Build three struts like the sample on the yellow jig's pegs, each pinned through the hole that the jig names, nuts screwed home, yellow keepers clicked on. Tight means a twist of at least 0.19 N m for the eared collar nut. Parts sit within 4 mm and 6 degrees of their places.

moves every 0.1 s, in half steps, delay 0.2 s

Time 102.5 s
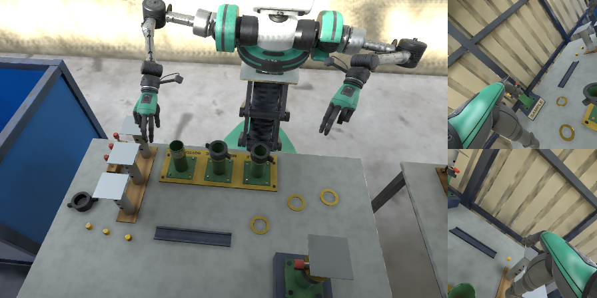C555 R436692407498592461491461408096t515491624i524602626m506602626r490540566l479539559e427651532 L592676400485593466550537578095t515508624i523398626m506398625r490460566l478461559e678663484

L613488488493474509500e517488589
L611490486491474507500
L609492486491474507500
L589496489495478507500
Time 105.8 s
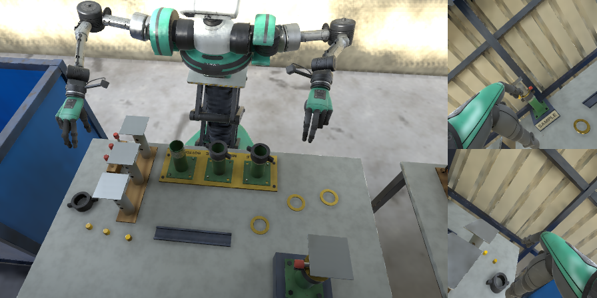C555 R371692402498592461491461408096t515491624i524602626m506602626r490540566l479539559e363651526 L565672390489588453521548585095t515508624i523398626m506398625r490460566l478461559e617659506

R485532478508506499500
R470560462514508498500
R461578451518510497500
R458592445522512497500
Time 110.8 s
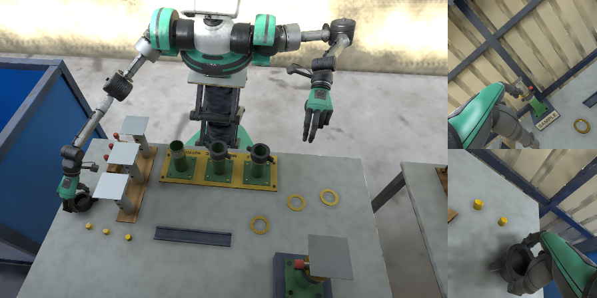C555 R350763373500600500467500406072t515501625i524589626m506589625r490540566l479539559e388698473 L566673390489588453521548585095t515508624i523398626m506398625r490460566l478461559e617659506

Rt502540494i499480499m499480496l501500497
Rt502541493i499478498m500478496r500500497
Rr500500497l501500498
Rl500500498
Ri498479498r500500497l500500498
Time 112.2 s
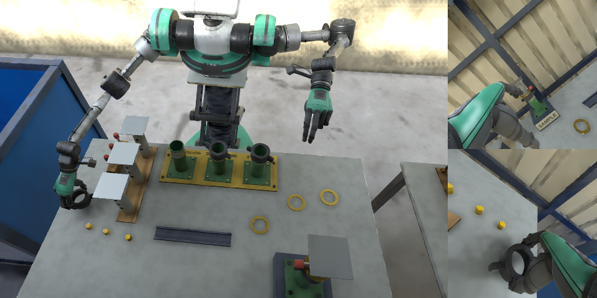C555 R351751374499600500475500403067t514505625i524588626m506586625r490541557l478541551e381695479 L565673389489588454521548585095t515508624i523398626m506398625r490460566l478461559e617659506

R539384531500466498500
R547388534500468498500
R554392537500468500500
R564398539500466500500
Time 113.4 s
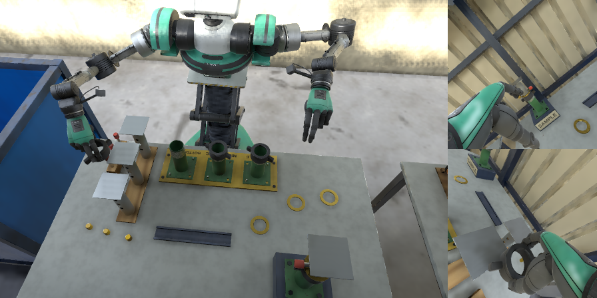C555 R390699396499600500541500409067t515505625i524588626m506586625r490543556l478541551e369685493 L566673390489588454521548585095t515508624i523398626m506398625r490460566l478461559e617659506

R613498542500468498500
R613510540500466498500
R612520537500466498500
R612528535502468498500
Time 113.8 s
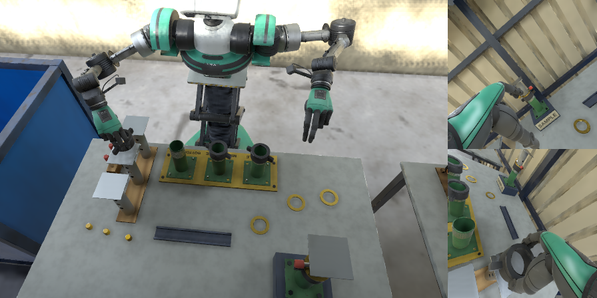C555 R412698404499600499560500420067t515505625i524588626m506586625r490543556l478541551e370688492 L566673390489588454521548585095t515508624i523398626m506398625r490460566l478461559e617659506

R610538533502468498500
R604542532500468498500
R597548529500470500500
R582544523500474500500
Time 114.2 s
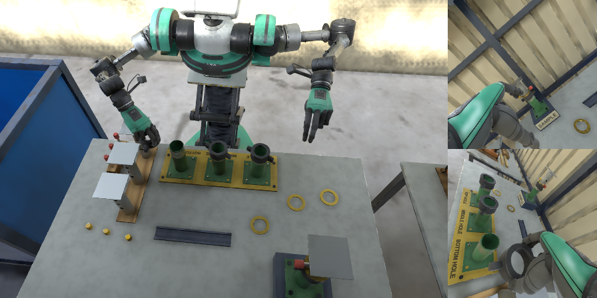C555 R434705411500600500577500436067t515505625i524588626m506586625r490543556l478541551e374694488 L566673390489588454521548585095t515508624i523398626m506398625r490460566l478461559e617659506

R561534518500480498500
R536518509500488498500
R517506506500494500500
R504498501500498500500
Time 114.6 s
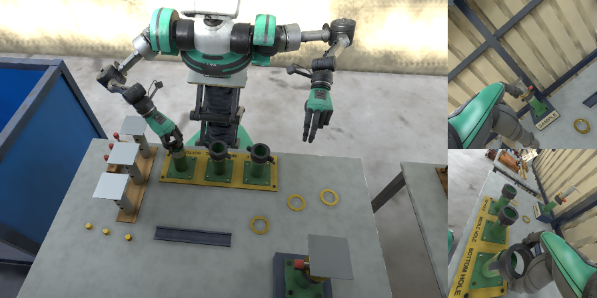C555 R449714415500600500586500449067t516505625i524588626m506586625r490543556l478541551e379699485 L566673389489588454521548585095t515508624i523398626m506398625r490460566l478461559e617659506

hold
hold
R500504500
R500514498500500498500
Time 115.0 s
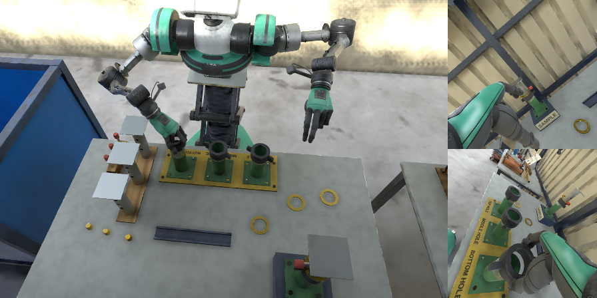C555 R450715415500600500587500451067t516505625i524588626m506586625r490543556l478541551e379699484 L566673390489588454521548585095t515508624i523398626m506398625r490460566l478461559e617659506

R500520498
R500520500
R500520500
R500518502
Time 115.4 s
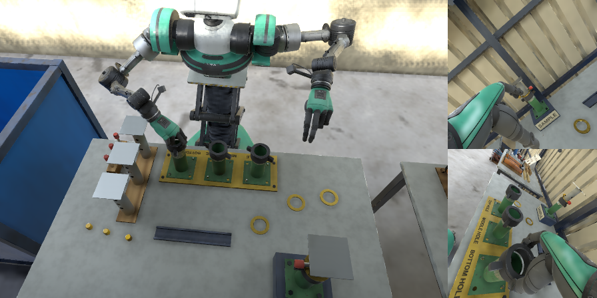C555 R450719415501600500587499451067t516505625i524588626m506586625r490543556l478541551e379700486 L566673390489588454521548585095t515508624i523398626m506398625r490460566l478461559e617659506

R500510502
hold
hold
R500498500502536500500
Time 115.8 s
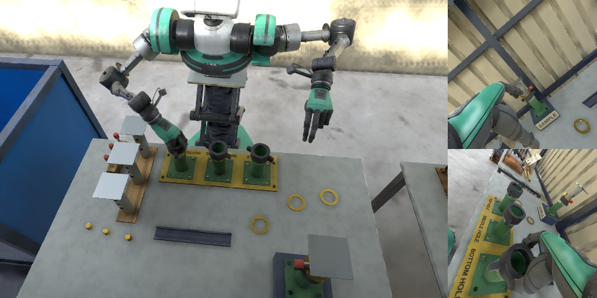C555 R450722415501600500587499451067t516505625i524588626m506586625r490543556l478541551e379701487 L566673390489588453521548585095t515508624i523398626m506398625r490460566l478461559e617659506

R500498500502570500500
R500498502500590500500
R500498502500592500500
R502498500500592500500
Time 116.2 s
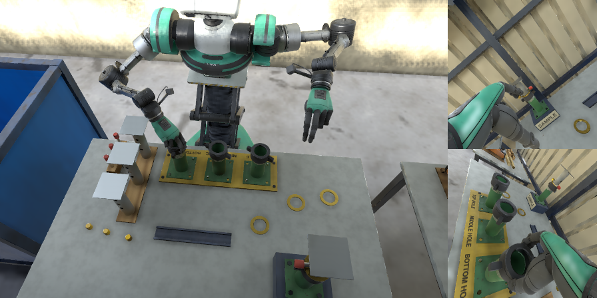C555 R450722415501600500562500422067t515505625i524587626m507586625r490543556l478541551e378701489 L566673390489588453521548585095t515508624i523398626m506398625r490460566l478461559e617659506

R502502500500586500500t502532496i498484499m500484497
R502500498500558500500t501511500i499495500m500495499
Rt501500500i500501500m500501500
Rt501500500i500502500m500502500
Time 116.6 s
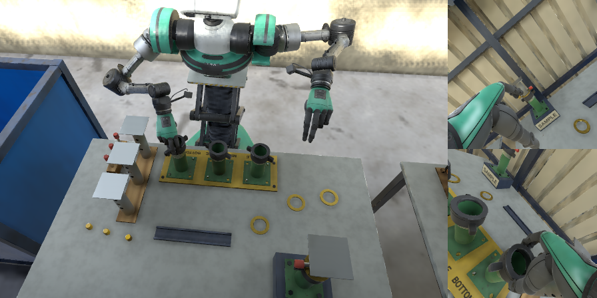C555 R450722415501600500512499401068t514503624i524587626m507586625r490543556l478541551e383706487 L566672390489588453521548585095t515508624i523398626m506398625r490460566l478461559e617659506

Rt501500500i500503500m500503500
Rt501500500i500503500m500503500
Rt501497500i500506500m500507500r500499501l500499501
Rt501492500i500511500m500512500r500499504l500499504
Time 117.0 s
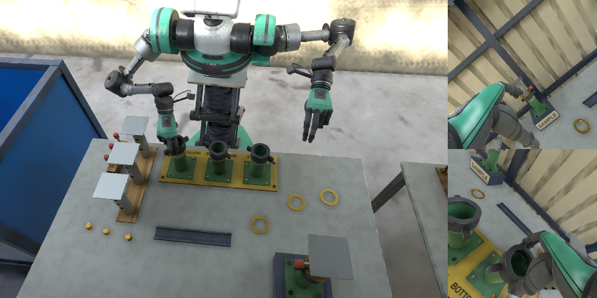C555 R450722415501600500510500400074t514500624i524590626m507589625r490543556l478541551e383706486 L566673390489588453521548585095t515508624i523398626m506398625r490460566l478461559e617659506

Rt502487498i500511499m500516500l500499503
Rt501490498i499508499r500499507l501499506
Rt500495499i500506499l501499504
Ri500504499r500499505l501499504
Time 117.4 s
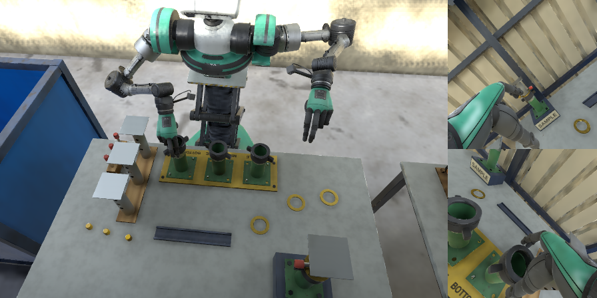C555 R450722414501600500510500400096t516489623i524602625m507604625r490541561l478540555e383706486 L566673390489588453521548585095t515508624i523398626m506398625r490460566l478461559e617659506

Rr500500502
Rr500500502
Rr500500501l500500501
hold
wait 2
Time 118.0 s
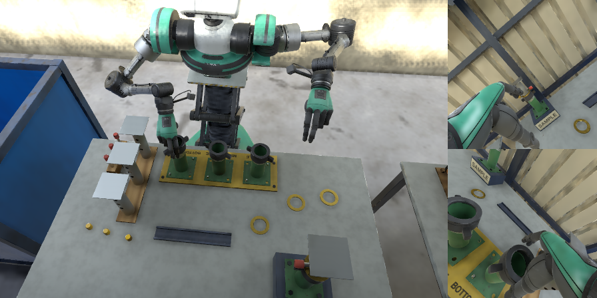C555 R450722415501600500510500400096t515487623i524606624m507606625r490540566l478539560e383706486 L566673390489588453521548585095t515508624i523398626m506398625r490460566l478461559e617659506

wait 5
R510498503486500498500
R522494501471500498500
R536492499463500497500
R545492492465500497500
R553496476475494497500
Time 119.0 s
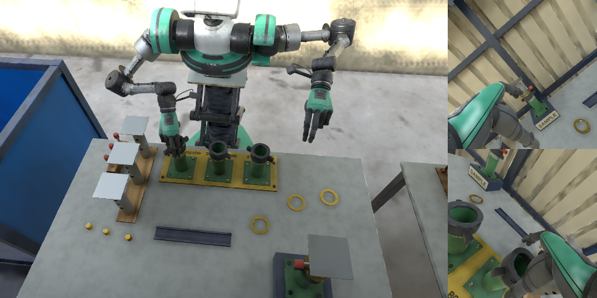C555 R454721414502599484510484402096t515487623i524606624m507606625r490540566l478539560e383708489 L566673390489588453521548585095t515508624i523398626m506398625r490460566l478461559e617659506

R555500458490486499500
R544500441498482500500e530498455
R531500435500482500500t501502501
R509500434500482498500
